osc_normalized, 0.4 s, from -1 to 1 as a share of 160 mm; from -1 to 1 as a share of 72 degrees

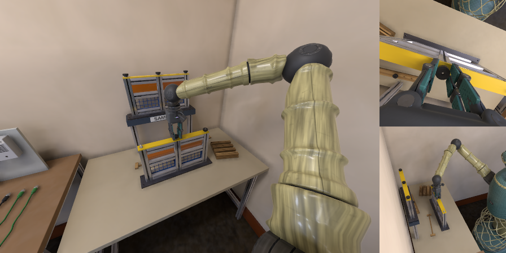R 676 -286 283, -2 0 -100, 8 100 0, 29. Base. Head -31 30. Camera 128 -48 678, 74 -44 -50, -51 -86 0

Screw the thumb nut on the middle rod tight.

[0.004, 0.005, -0.001, 0.005, -0.004, -0.626, 0.65, 0.000, 0.000, 0.000, 0.000, 0.000]
